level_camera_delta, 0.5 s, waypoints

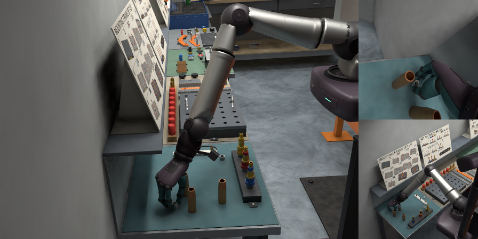R -56 735 913, 0 100 0, -76 0 -65, 12, tips 15 32 124, 24 59 125, 6 59 125, -10 40 64, -21 39 58. Base. Camera 753, -3 45 89, 100 6 0

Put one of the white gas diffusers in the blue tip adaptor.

R508430502499505499488t501509497i499496499m500495498r500500494l501500496 B500500500
